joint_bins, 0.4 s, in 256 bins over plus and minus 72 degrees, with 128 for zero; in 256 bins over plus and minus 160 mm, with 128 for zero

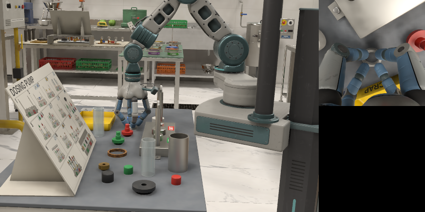R joints 50 -84 33 115 0 32 -9, 460 76 23, 0 1 -100, 72 69 1, 24, tips 0 -22 155, 22 0 155, 0 21 155, -21 0 155. Torso joints 594. Base. Camera -407 1343 463, 49 -84 -24, -86 -51 3

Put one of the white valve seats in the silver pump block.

127 128 115 129 128 140 128 14 128 128 128 128 128 128 128 128 128 128 128 128 128 128 128 128
